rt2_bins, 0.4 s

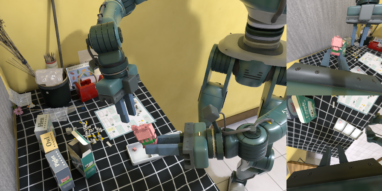R 519 -313 217, 7 25 -97, -99 16 -3, 22. L 595 -219 223, 23 -95 -21, -95 -17 -28, 24. Camera 936 -106 665, -72 -28 -64, -37 93 0

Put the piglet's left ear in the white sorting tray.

0 170 138 182 159 83 183 204 128 128 128 128 128 128 255
